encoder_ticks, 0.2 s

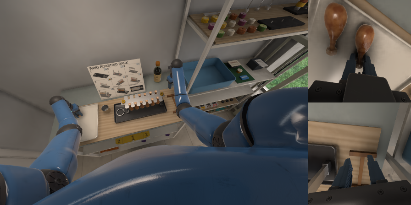R joints 9 31 79 0 -110 155, 602 -298 133, 0 0 -100, 27 -96 0, 36. L joints 31 39 45 0 -84 -10, 573 507 30, 0 0 -100, 35 -94 0, 20. Torso joints 765. Base. Head -14 60. Camera 95 -16 824, 49 -12 -87, -24 -97 0
2149,2398,2943,2046,801,3814,36,2396,2497,2558,2046,1093,1936,20,765,0,0,2048,1889,2731

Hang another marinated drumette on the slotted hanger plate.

2149,2398,2942,2046,801,3814,36,2397,2506,2552,2050,1086,1935,16,765,0,0,2048,1889,2730
